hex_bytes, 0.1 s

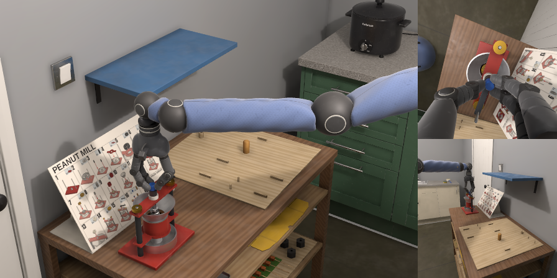R -177 1095 1602, 1 100 -1, -95 1 31, 7, tips 0 -14 176, 15 15 177, -15 15 177. Base. Camera 2129, -1 51 86, 100 1 0

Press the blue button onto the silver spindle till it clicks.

8007FB81C800800800FFF8008277DC8007E17EE8007E77ED800800800
